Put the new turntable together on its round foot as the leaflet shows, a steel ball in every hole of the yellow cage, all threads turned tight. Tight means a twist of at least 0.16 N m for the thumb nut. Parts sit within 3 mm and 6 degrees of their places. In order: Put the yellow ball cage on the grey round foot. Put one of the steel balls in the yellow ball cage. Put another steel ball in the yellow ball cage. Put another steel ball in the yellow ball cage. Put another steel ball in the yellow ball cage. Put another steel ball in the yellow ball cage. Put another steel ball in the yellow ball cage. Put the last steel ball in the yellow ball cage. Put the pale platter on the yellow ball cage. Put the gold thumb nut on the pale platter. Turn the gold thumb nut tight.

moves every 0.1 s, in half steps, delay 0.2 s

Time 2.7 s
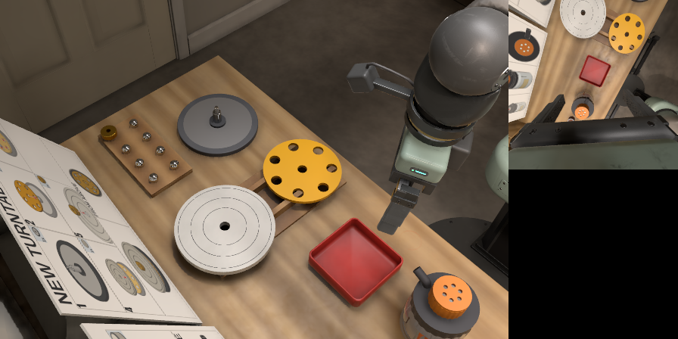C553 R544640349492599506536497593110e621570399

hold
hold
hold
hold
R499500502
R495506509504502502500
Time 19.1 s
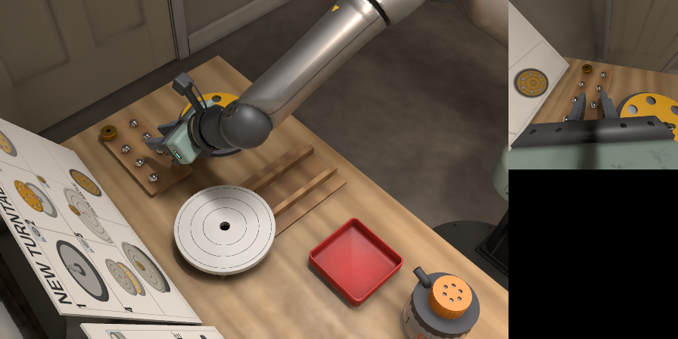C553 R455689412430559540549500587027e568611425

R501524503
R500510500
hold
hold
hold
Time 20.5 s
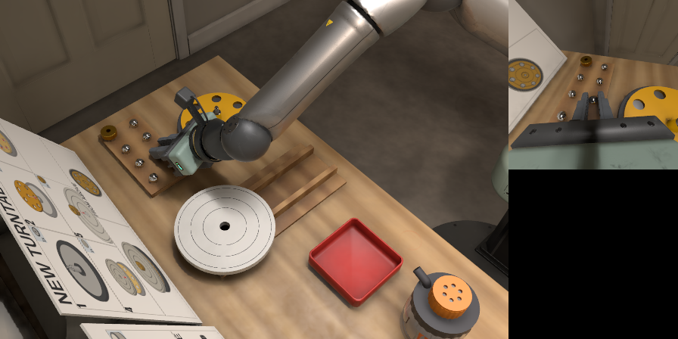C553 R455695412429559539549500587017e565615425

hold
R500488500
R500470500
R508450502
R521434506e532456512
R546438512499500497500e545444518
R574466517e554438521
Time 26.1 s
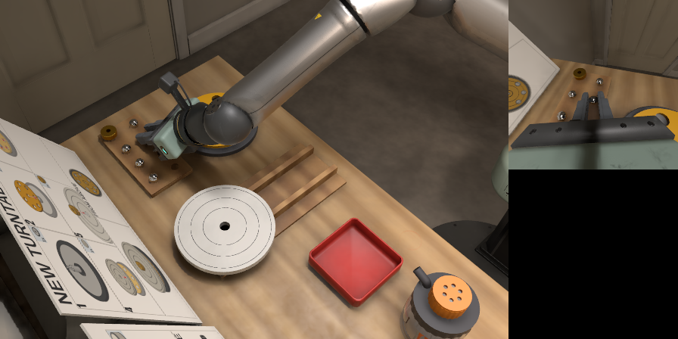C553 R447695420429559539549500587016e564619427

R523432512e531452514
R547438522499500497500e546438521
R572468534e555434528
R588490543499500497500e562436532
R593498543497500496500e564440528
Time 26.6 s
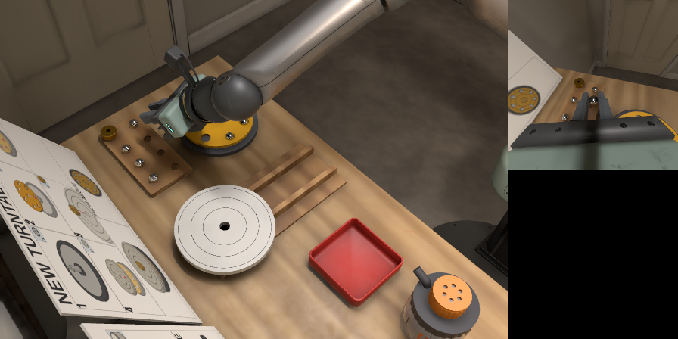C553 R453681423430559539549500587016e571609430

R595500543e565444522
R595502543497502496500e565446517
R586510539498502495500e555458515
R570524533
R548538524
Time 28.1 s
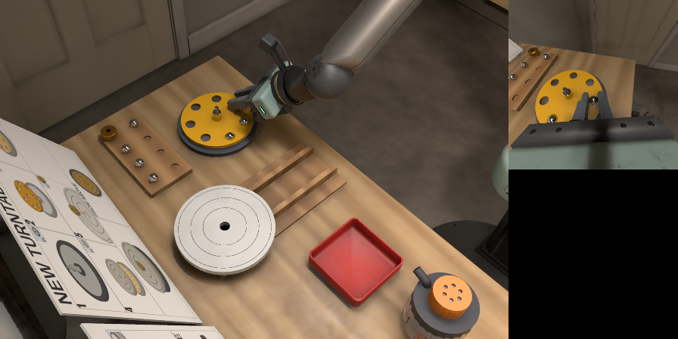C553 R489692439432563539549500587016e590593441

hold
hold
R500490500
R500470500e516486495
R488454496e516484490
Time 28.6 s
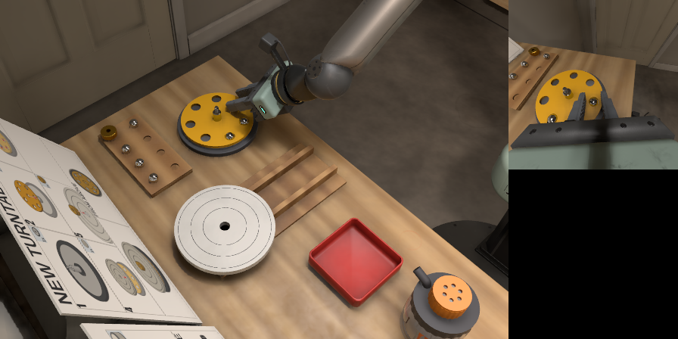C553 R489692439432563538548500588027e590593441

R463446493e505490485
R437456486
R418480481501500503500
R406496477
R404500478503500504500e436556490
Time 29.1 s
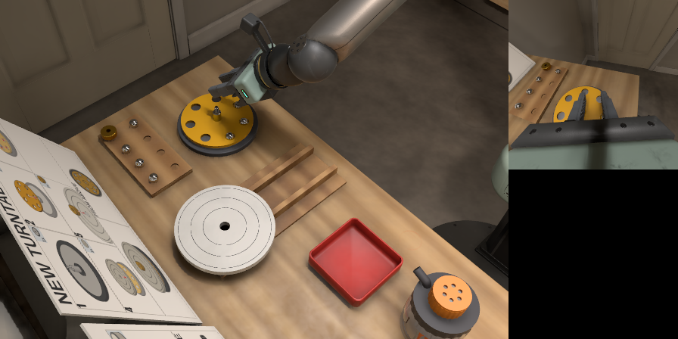C553 R480680437432562538548500588027e591591438

R404500478e436562490
R404502478501500503500e437566482
R406504477500500504500e440568476
R413510481502500505500e444570474
R433522486
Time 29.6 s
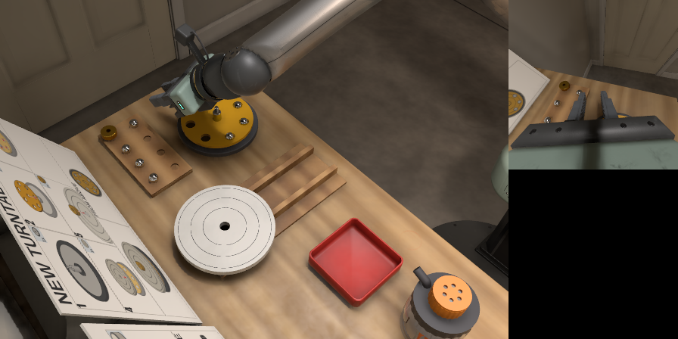C553 R453681431431561539549500587027e574606434

R462536492
R482540495
R494538499
R500534500
R502532501
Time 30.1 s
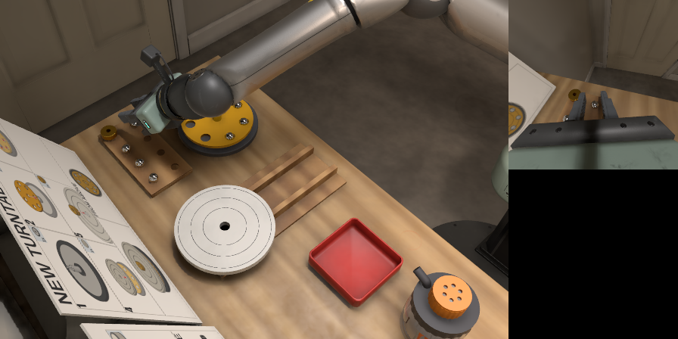C553 R440689428429559539549500587027e563621429

R500524500
hold
R500502500
hold
hold
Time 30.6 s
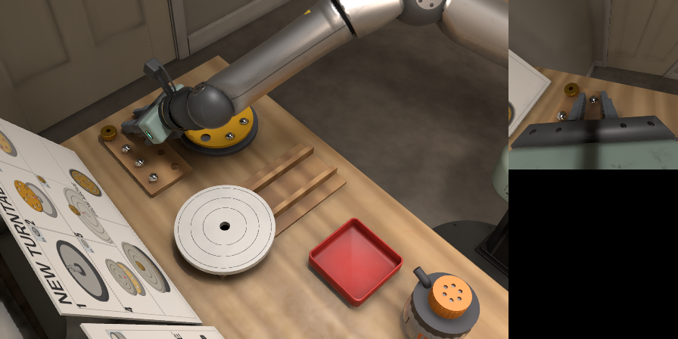C553 R440695428429559539549500587027e562624429

R499504502
R497506501
R497504501
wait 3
R500500500500500500493
R502498501
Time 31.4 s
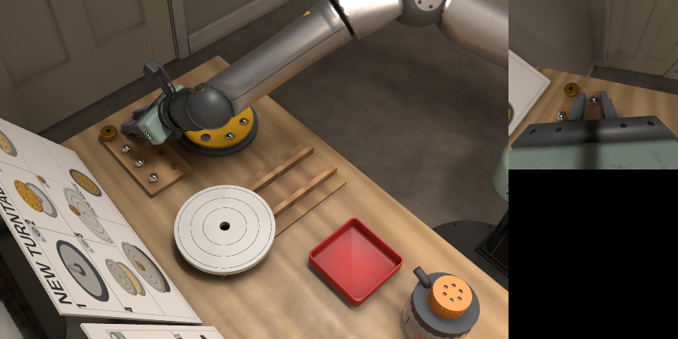C553 R440695428429559539549500587027e561624428

R503496499500500500493
hold
R500500500500500500493
Re499504506
R500500500500500500493
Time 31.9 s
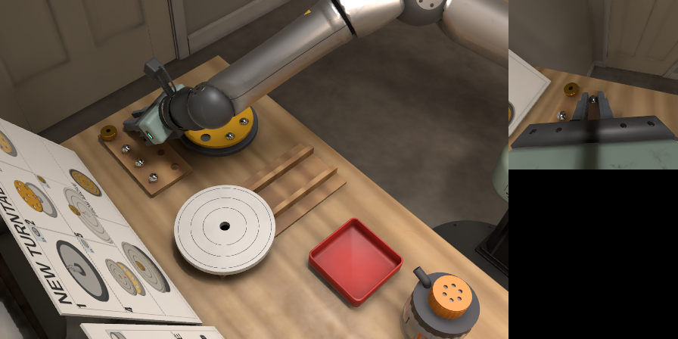C553 R441695428429559539549500587016e562624428

R500496500
R500478500
R503456499
R518438496
R539432490e536440509
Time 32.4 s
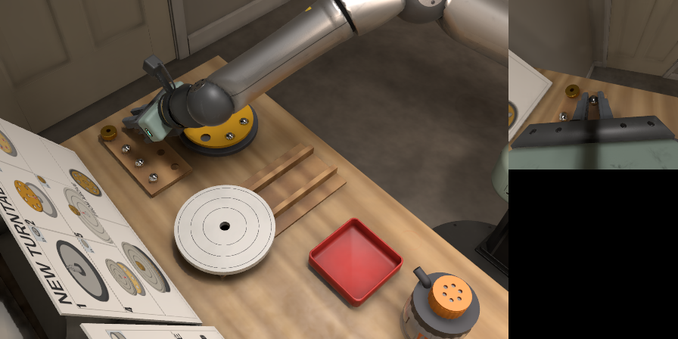C553 R441691428429559539549500587016e562623429

R565452482e546430512
R588482473499500497500e550428507
R599496472e553430502
R599502472499500497500e551440497
R587516475e538456495
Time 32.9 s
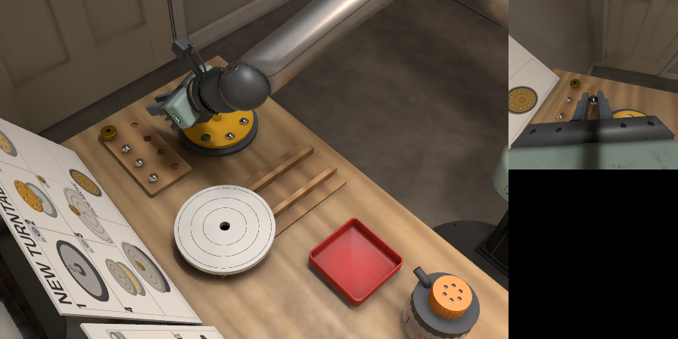C553 R457680423429559539548500588016e572607431

R569530479e521476497
R539540489
R516544495
R504542497499500497500
R500532500
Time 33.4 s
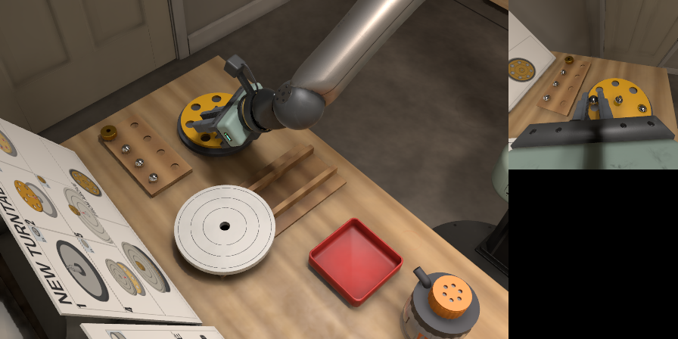C553 R475686418430560539548500587016e581597430

R500518500
hold
R500500500
hold
R500500500500500500511
hold
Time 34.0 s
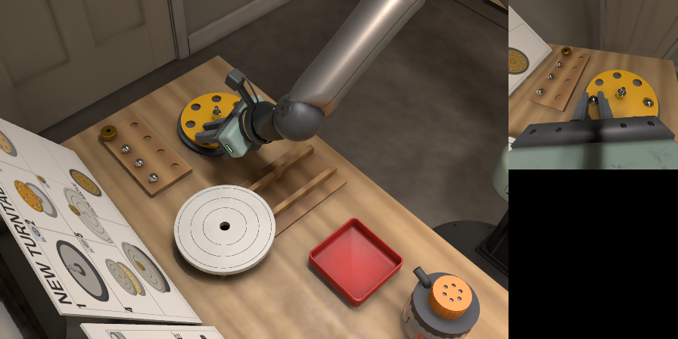C553 R475692418431561539548500587016e578600430

hold
hold
R500496500
R500480500
R497460496
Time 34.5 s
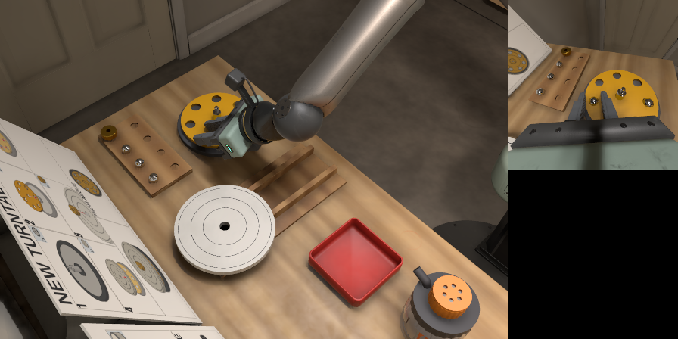C553 R475692418431561539548500587027e578600430

R480450481e507490490
R462450460501500503500e491504482
R444470442e468526470
R434490431e451544459
R430508431502500501500e447556455
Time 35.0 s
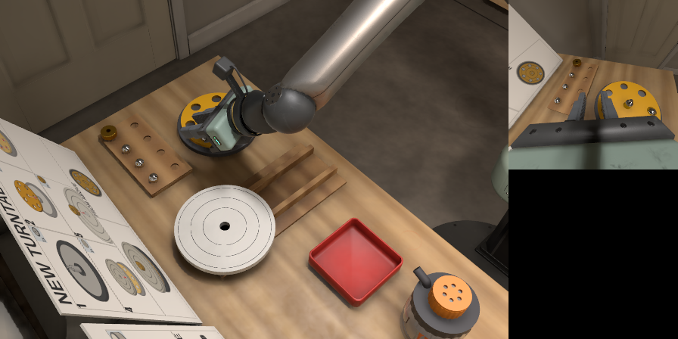C553 R469681412430560539548500588027e579598428

R438514437e450556457
R457528456501500503500e463548468
R479540476e474538480
R491542491
R496536498
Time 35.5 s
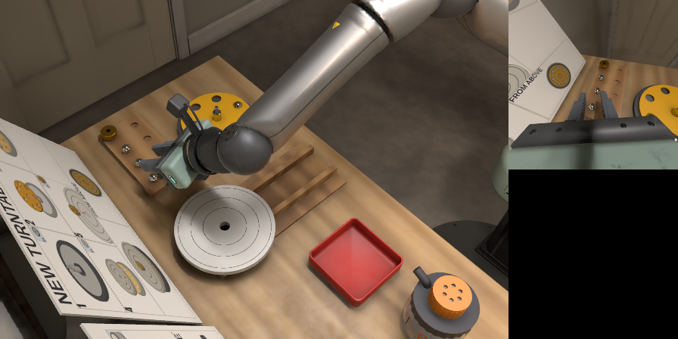C553 R454685397430559540549500587027e566612417

R500534500
R502530501
R500518500
hold
hold
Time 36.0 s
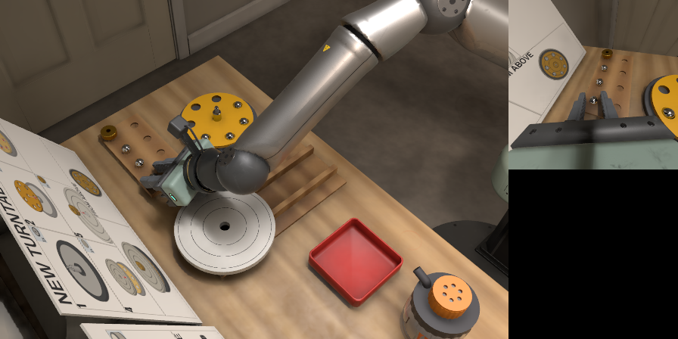C553 R453695396429559539549500587027e563617415

hold
R500500500500500500493
hold
R500500500500500500493
hold
R500500500500500500493
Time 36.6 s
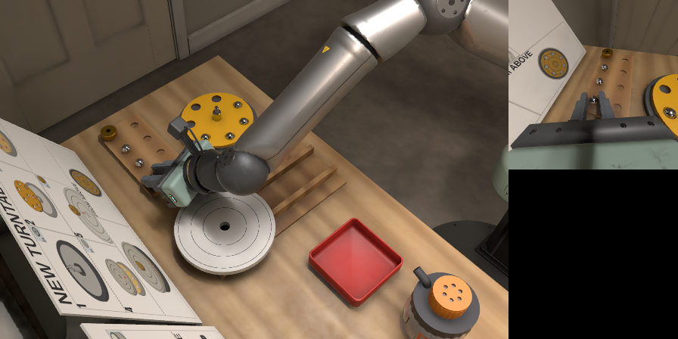C553 R453695396429559539549500587020e563617415

hold
R500490500
R500472500
R505450507
R511432519e525460522
R522438540e534454535
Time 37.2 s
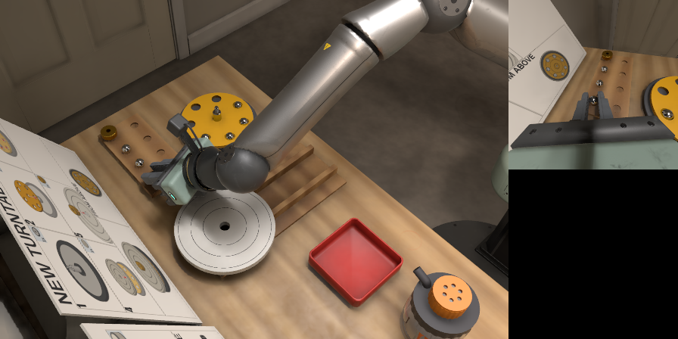C553 R453692396429559539548500587016e563616415

R536466565e540452545
R544488581499500497500
R545496588
R548500587
R548500587e547466544
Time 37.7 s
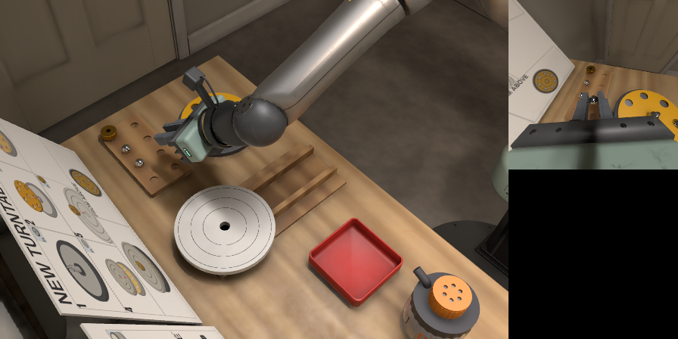C553 R461680410429559539548500588016e573604425

R548500587e546470546
R547500589498500499500e545472539
R542508577e537480532
R534526562499500497500
R522538540
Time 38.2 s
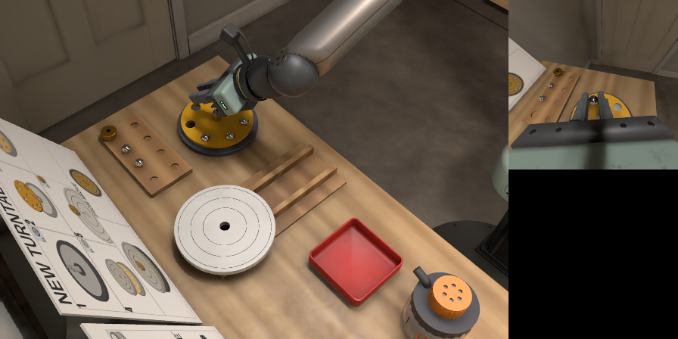C553 R474680434430560539548500588016e586594436

R511540519
R504538506
R500534500
R500524500
R500510500
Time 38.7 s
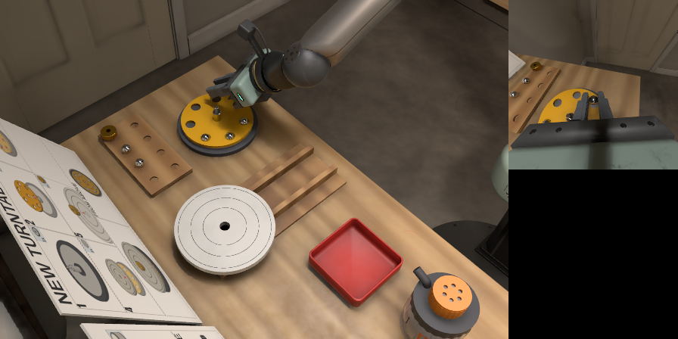C553 R479689443430561538548500588016e587596441

hold
R500500500
hold
R500500500500500500511
hold
hold
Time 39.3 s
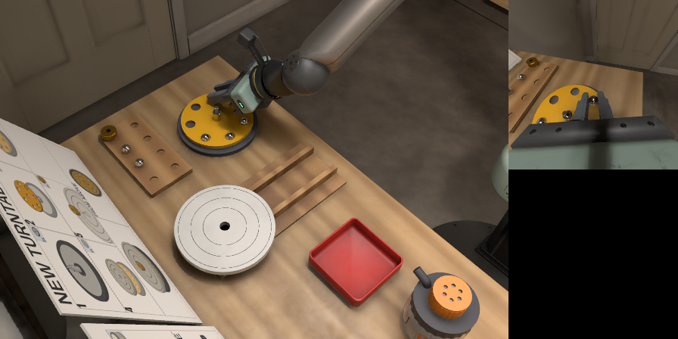C553 R479692443430561538548500588016e585597442

hold
R500490500
R500470500
R492454489e513482488
R474446471e503488481
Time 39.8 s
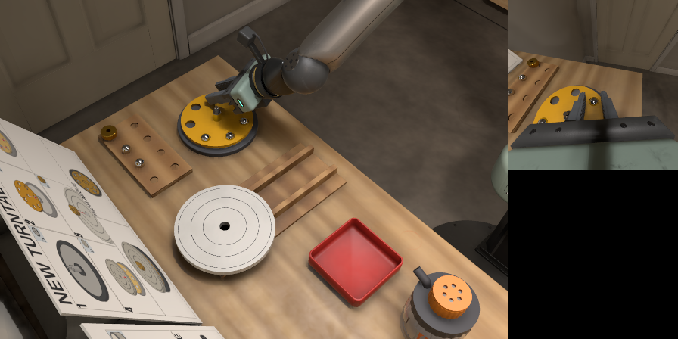C553 R479690443430561539548500588027e586597442

R457458451e484502474
R444480434501500503500e462522469
R439498426e447536467
R435500425e445542463
R435498425e447546459
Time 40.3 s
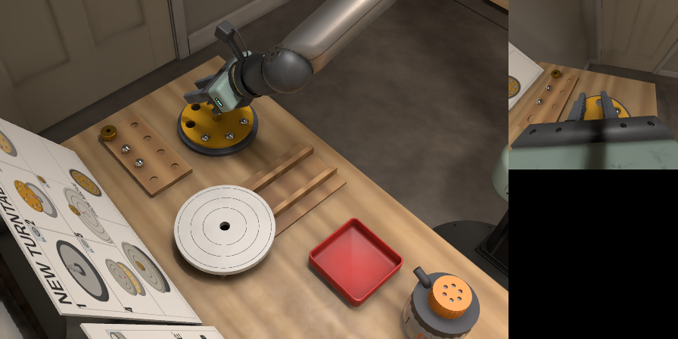C553 R469681431430560539548500587027e584596436

R436500423502500501500e448550456
R439504426501500503500e449552454
R441510430e452554453
R455522448
R473534469
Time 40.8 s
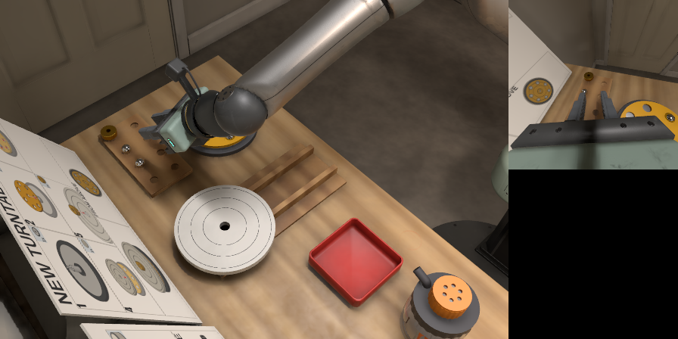C553 R451681411430559539549500587027e569609425

R488540487
R496540496
R498534499
R502530501
R500522500
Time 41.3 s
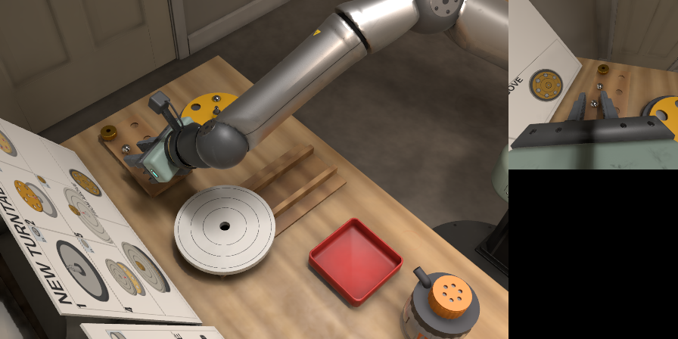C553 R446691405429559539549500587027e562619418

R500510500
hold
hold
hold
R500500500500500500493
hold
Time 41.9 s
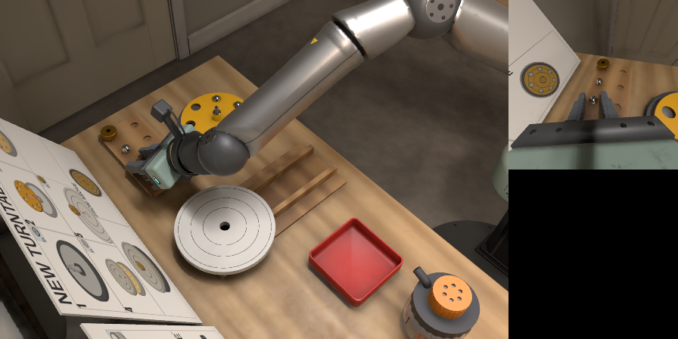C553 R446695405429559539549500587027e561621417

R500500500500500500493
hold
R500500500500500500493
hold
R500490500
R500472500e506490505
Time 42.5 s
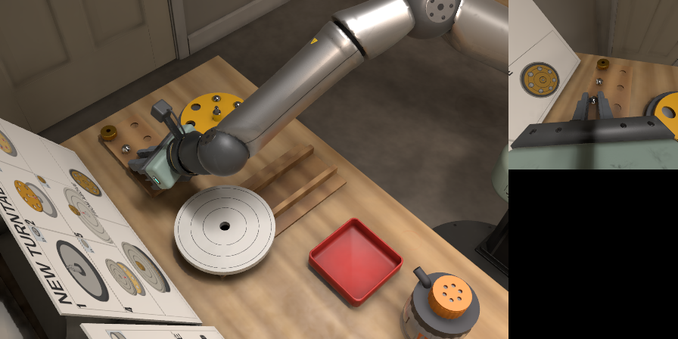C553 R446695405429559539549500587016e561621417

R504450504e512476511
R513432513e523460516
R531440531498500495500e535448529
R550466552496500491500e543444544
R562486567496500491500e548446551
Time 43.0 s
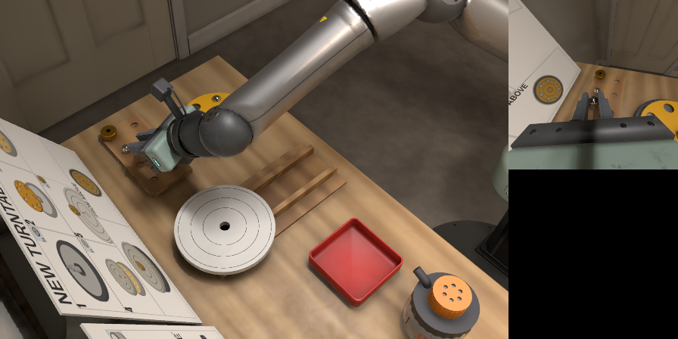C553 R448683407430559539549500587016e564616420

R568496570496500491500e550450552
R560510562496500491500e543464544
R546528550496500494500
R528540532498500495500
R514540516
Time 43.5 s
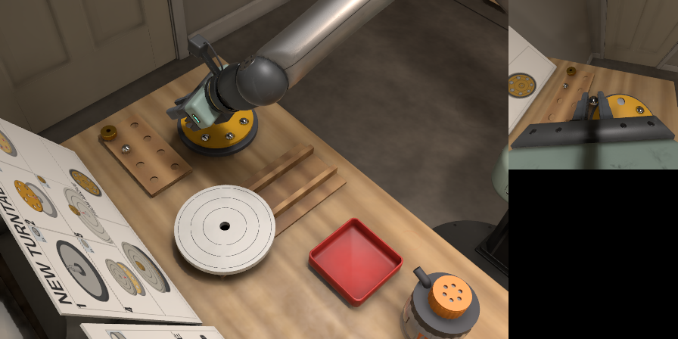C553 R464681424434566536548500588016e577602432

R504538504
R500534500
R500524500
hold
R500502500
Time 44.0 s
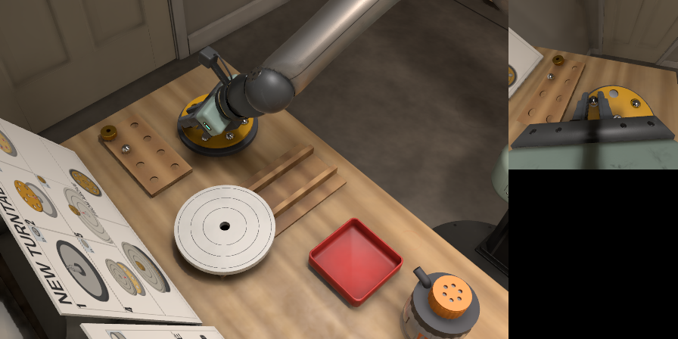C553 R467691427436567536548499588016e576603434

hold
hold
R500500500500502500511
hold
hold
hold
